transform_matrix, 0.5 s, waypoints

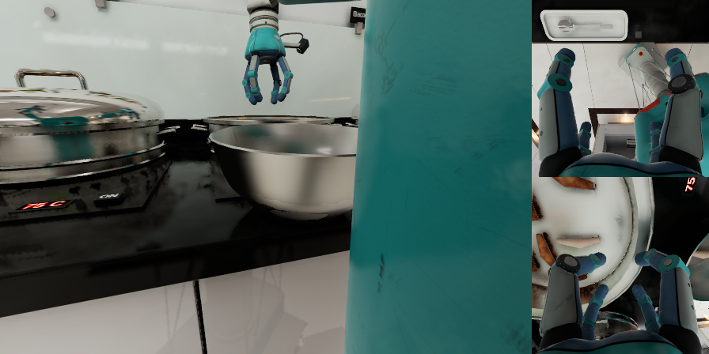R 368 -511 1015, -8 6 -99, 0 100 6, 51, tips 0 -32 123, 33 0 123, 0 33 123, -33 0 123. L 419 -2 1173, 0 0 -100, 0 -100 0, 126, tips 0 73 123, 73 0 123, 0 -73 123, -73 0 123. Camera 124 -81 992, 47 -82 -31, -87 -50 0
right matrix: -0.996 0.003 -0.085 0.368 -0.002 0.998 0.058 -0.511 0.085 0.058 -0.995 1.015; gripper: 0.051; thumb: 0.000 -0.032 0.123; index: 0.033 0.000 0.123; middle: 0.000 0.033 0.123; ring: -0.033 0.000 0.123
left matrix: 1.000 0.000 -0.001 0.419 0.000 -1.000 -0.001 -0.002 -0.001 0.001 -1.000 1.173; gripper: 0.126; thumb: 0.000 0.073 0.123; index: 0.073 0.000 0.123; middle: 0.000 -0.073 0.123; ring: -0.073 0.000 0.123

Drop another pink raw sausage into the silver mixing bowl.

right matrix: -1.000 0.000 0.000 0.417 0.000 1.000 0.003 -0.574 0.000 0.003 -1.000 0.995; gripper: 0.052; index: 0.032 0.000 0.123
left matrix: 1.000 0.000 -0.001 0.419 0.000 -1.000 0.000 -0.002 -0.001 0.000 -1.000 1.173
